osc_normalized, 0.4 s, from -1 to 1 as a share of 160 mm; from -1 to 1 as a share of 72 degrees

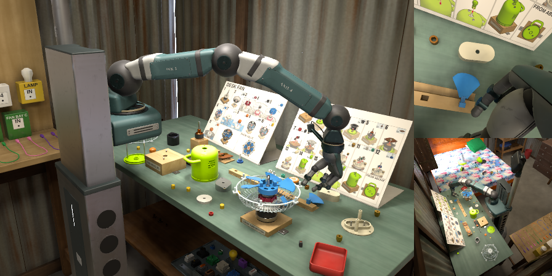R 438 -492 76, -54 27 -80, 72 -35 -60, 24, tips 19 6 124, 20 50 123, 5 40 64. Base. Camera -470 -1103 615, 58 74 -33, 79 -62 0

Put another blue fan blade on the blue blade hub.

[-0.156, -0.058, 0.236, 0.004, 0.006, -0.490, 0.51, 0.000, 0.000, 0.000, 0.000, 0.000, 0.000, 0.000, 0.000, 0.000, 0.000, 0.000, 0.000]
